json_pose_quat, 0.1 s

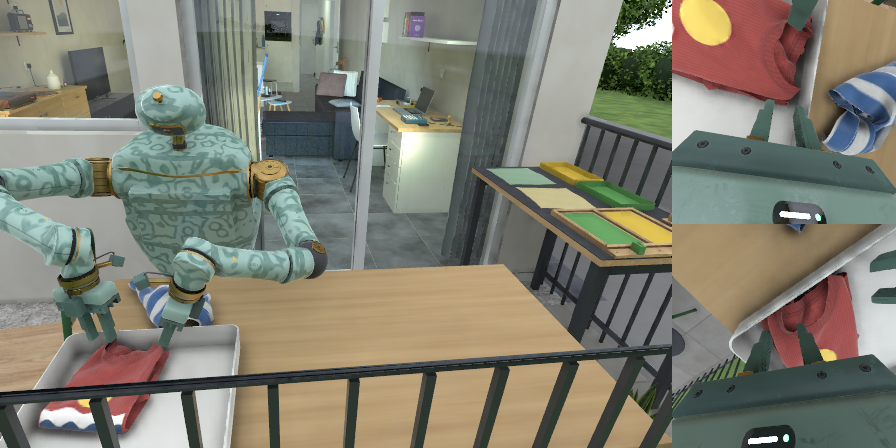R 560 -77 858, 3 12 -99, 24 96 12, 35. L 555 56 855, -5 -42 -91, -100 -2 6, 28. Base. Camera 1263 360 1461, -90 6 -43, 5 100 4
{"right": {"position": [0.560, -0.077, 0.858], "rotation": [0.007, 0.121, 0.991, 0.059], "gripper": 0.035}, "left": {"position": [0.555, 0.056, 0.855], "rotation": [0.170, 0.702, -0.679, 0.132], "gripper": 0.028}, "base": [0.000, 0.000, 0.000]}

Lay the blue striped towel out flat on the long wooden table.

{"right": {"position": [0.562, -0.080, 0.877], "rotation": [0.009, 0.126, 0.990, 0.058], "gripper": 0.042}, "left": {"position": [0.557, 0.061, 0.874], "rotation": [0.154, 0.706, -0.678, 0.131], "gripper": 0.036}}
